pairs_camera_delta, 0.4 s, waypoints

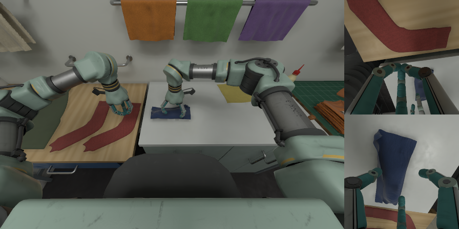R 14 -24 637, 1 62 79, -29 75 -59, 88, tips 0 -56 147, 43 25 147, -43 25 147. L -229 -13 562, 1 62 78, -36 -73 58, 0, tips 0 7 146, 7 -4 147, -7 -4 147. Base. Head 0 52. Camera 973, 0 -62 -79

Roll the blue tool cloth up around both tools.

R: position x=-10 y=+5 z=+6 rotation rx=-0.1 ry=-4.5 rz=-5.9 grip=-2 thumb thumb_x=+0 thumb_y=+4 thumb_z=+0 index index_x=+0 index_y=+1 index_z=+0 middle middle_x=-1 middle_y=+1 middle_z=+0 | L: thumb thumb_x=+0 thumb_y=-2 thumb_z=-2 index index_x=-4 index_y=+2 index_z=-3 middle middle_x=+5 middle_y=+3 middle_z=-2 | base forward=+0 left=+0 turn_left=+0.0
